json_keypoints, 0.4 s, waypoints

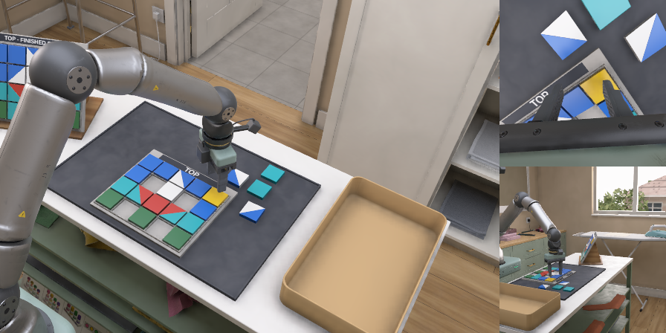R 593 -82 917, 0 0 -100, -53 -85 0, 54. Base. Camera -135 -557 1818, 63 33 -70, 53 -85 7
{"arm": {"points": [592.8, -82.4, 1036.9, 612.7, -50.7, 917.0, 573.2, -113.5, 916.8]}, "base": [0.0, 0.0, 0.000]}

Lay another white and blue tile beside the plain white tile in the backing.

{"arm": {"points": [652.7, -97.6, 1023.9, 655.7, -60.8, 903.8, 650.5, -134.8, 903.9]}, "base": [0.0, 0.2, 0.000]}
